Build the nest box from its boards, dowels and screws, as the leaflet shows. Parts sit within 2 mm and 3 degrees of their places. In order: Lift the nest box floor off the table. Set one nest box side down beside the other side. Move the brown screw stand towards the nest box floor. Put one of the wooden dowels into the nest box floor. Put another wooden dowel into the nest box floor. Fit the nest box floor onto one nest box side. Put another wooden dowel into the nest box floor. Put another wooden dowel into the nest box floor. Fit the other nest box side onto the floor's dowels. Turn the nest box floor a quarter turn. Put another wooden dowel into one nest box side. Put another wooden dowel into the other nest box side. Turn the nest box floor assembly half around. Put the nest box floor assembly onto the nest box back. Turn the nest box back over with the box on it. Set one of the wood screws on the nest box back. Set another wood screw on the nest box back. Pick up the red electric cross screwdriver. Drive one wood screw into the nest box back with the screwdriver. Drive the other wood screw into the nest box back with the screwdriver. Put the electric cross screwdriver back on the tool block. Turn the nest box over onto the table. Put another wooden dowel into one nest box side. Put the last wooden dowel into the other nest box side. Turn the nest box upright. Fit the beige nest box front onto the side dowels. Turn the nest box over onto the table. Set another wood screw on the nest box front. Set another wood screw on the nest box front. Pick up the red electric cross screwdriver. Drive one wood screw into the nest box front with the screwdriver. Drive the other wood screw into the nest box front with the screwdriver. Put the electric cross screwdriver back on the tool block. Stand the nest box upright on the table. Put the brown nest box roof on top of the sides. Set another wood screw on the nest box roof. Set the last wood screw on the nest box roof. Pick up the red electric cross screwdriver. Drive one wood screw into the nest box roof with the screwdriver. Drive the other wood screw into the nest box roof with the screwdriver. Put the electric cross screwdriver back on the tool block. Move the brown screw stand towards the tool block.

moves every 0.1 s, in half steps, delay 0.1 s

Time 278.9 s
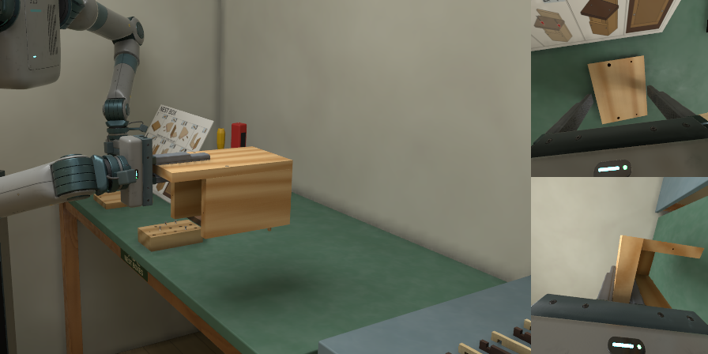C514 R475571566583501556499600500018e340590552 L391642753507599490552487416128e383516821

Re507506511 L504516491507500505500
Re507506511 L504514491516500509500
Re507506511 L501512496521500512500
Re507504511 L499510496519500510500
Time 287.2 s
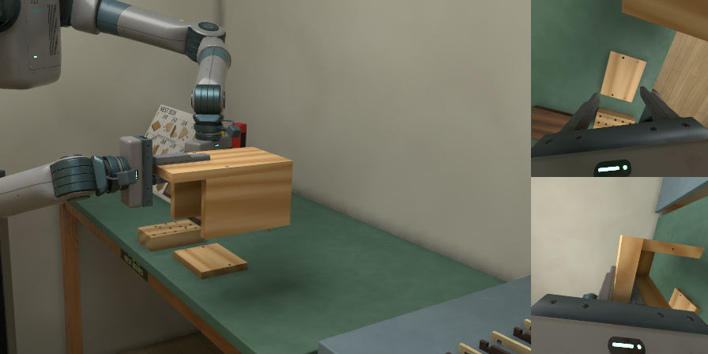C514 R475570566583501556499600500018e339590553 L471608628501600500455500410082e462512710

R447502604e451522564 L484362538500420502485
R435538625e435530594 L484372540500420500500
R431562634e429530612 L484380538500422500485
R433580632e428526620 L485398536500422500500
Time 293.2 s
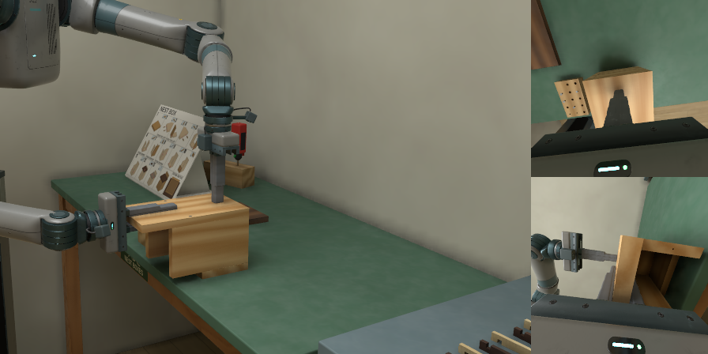C514 R453611611584500555500600500018e316596594 L477609625500600500554500416000e461517705

hold
hold
L494522501
L492498502
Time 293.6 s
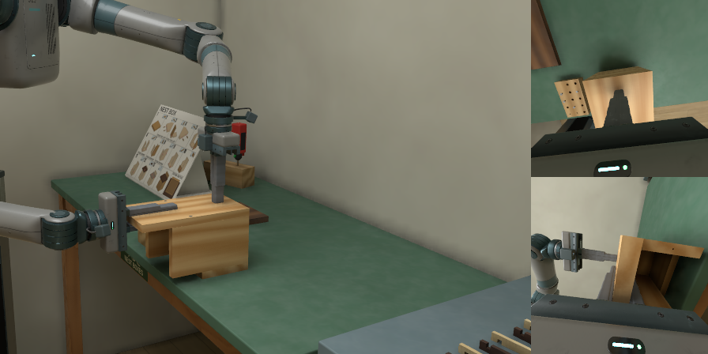C514 R453611611584500555500600500018e316597594 L477609625500600500554500416000e461517704

L490472502
L485448505e509464514
L468434521
L446442541500500500510
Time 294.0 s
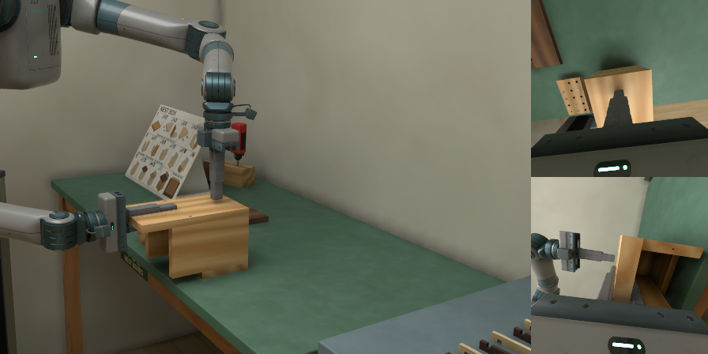C514 R453611610583499555501600500018e315597595 L475603625500600500554500416000e462513707

L418476565500500500509
L397508580500500500520
L387538591e497524580
L383556591e493534571
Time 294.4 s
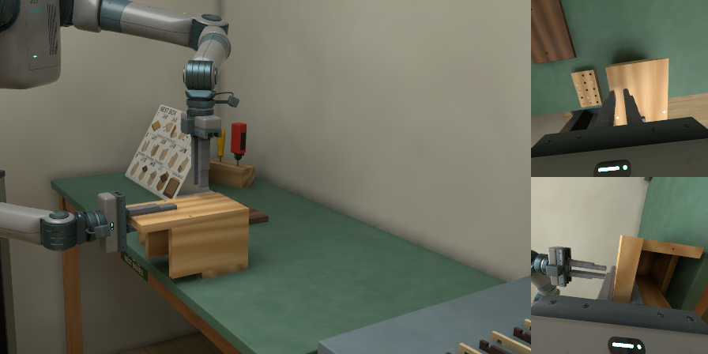C514 R453611610584499555500600500018e315597595 L461602637500600500554499416020e463512719

L386570587
L391582582
L405594572
L421602560
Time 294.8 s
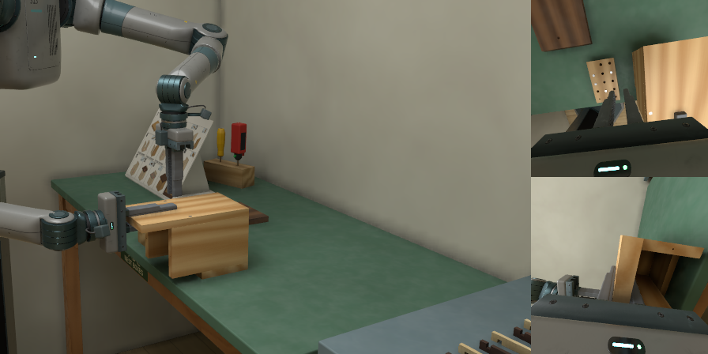C514 R453611610584499555500600500018e315597595 L444615650500600500554500416020e460521729

L446598541e476570520
L466584524e481554508
L484554512
L493528506
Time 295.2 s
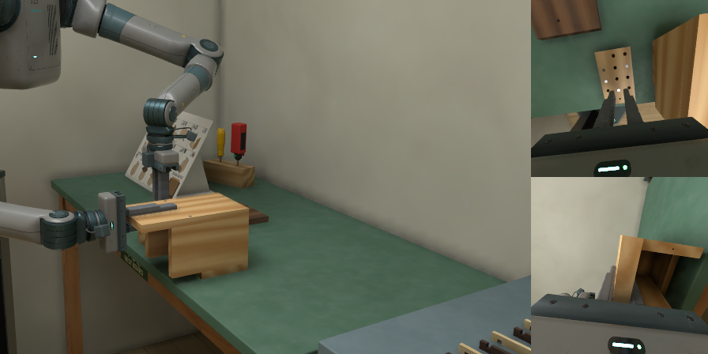C514 R453611610584500555500600500018e315597595 L437629655500600500554500416020e457531732

L497508503
hold
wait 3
R498488502
R498466502
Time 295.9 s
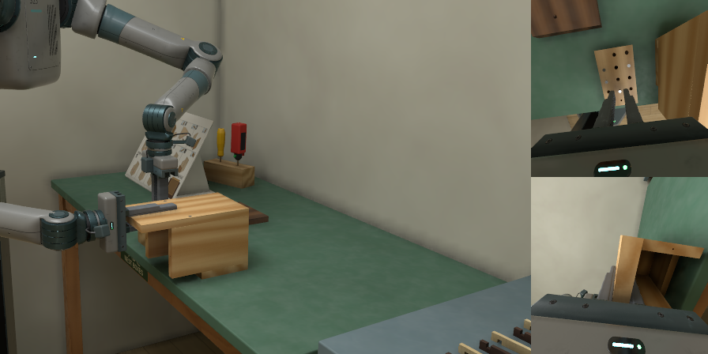C514 R453611610584500555500600500018e315597595 L437630656500600500554500416020e457532732

R498438500505498497500e497496484
R502422489522498505500e500496473
R507426476542498515500e507498468
R513446464562500529500e517500464
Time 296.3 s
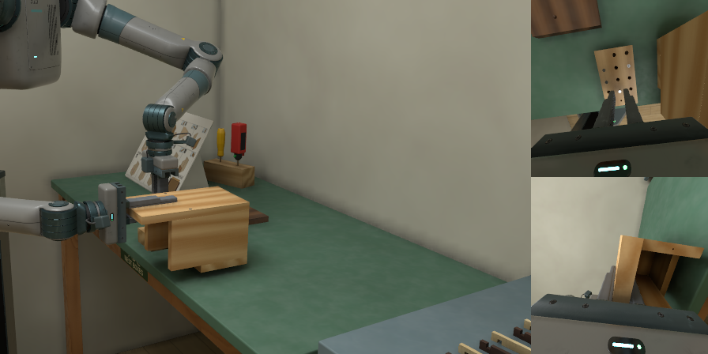C514 R453603610583501555496600505018e314596589 L437630656500600500554500416020e457531732

R517462455572500537500e520502463
R517482455577502540500e521502467
R514494454579502542500e520502471
R513508458581502543500e518500478
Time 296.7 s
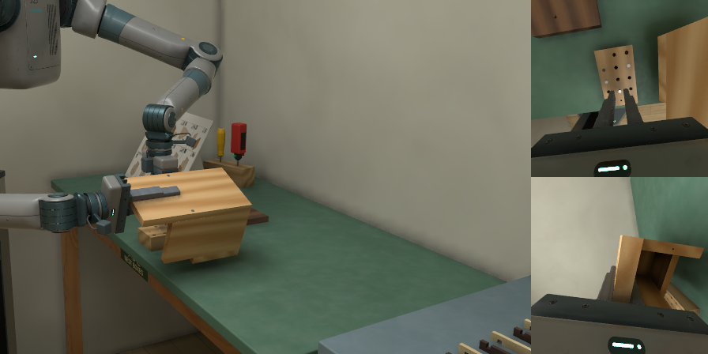C514 R455599604583500556476590536018e316596583 L437630655500600500554500416020e457531732

R510516461582500545500e518500480
R507526466582500545500e516500482
R504532470580502546500e513502487
R501538477580502546500e510502490
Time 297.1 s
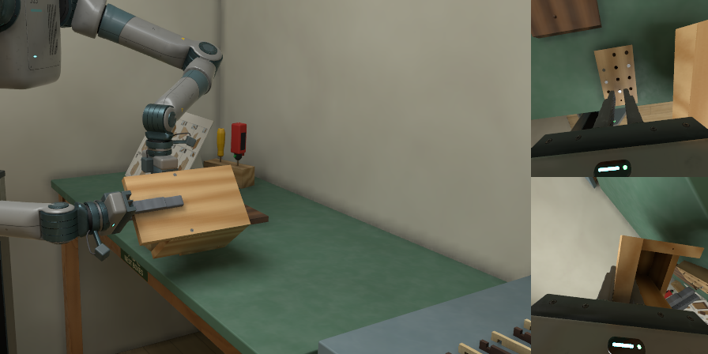C514 R458603596584498555454552572018e318595576 L437630655500600500554500416020e457531732

R498542482582500545500e510500492
R493546489582500545500e509500494
R489548494582500545500e507500496
R485550499582500545500e502500500
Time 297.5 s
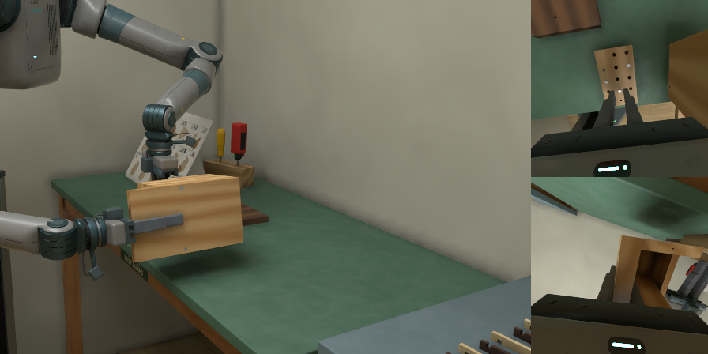C514 R458611593585498553447503585018e319594574 L437630655500600500554500416020e457531732

R480550504582498545500e500500500
R478550511582498545500e500500502
R475550516582498547500e497500503
R472550523582498547500e493500504
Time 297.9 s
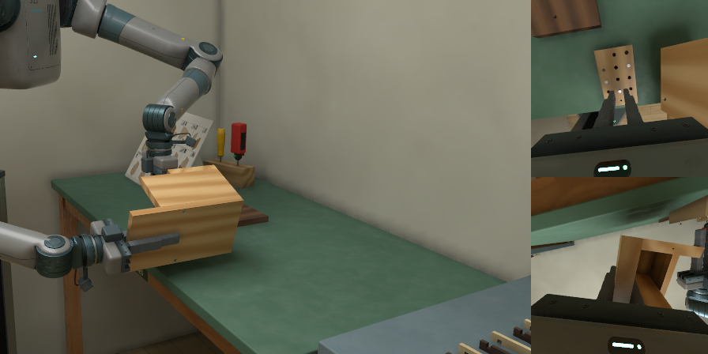C514 R455621593585498552453454575018e318594573 L437630655500600500554500416020e457531732

R469548527582498545500e493500504
R466546530582498545500e491498504
R462544533582498545500e491498506
R461544535579498544500e492498508
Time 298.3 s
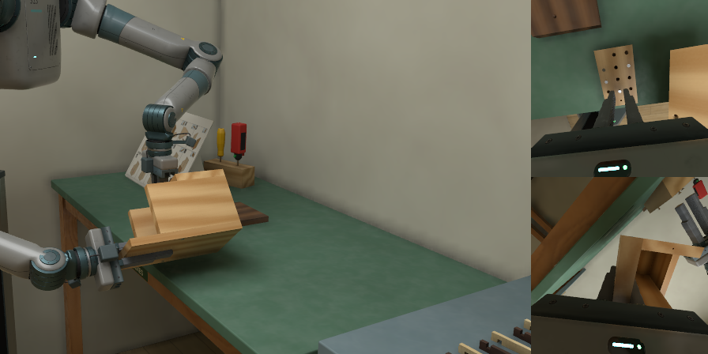C514 R450630597586500552472415545018e315593573 L437630655500600500554500416020e457531732

R463544537577498540500e496500509
R470544533562498531500e503504512
R477544526548498522500e511506514
R485542516529498510500e518510518
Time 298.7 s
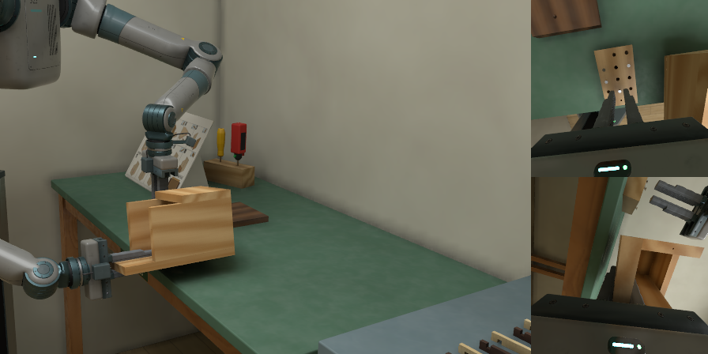C514 R445638602586500551495400508018e315593573 L437630655500600500554500416020e457532732

R492538510515498503500e525510521
R497524505e521510520
R498510502e514506515
Re508504510
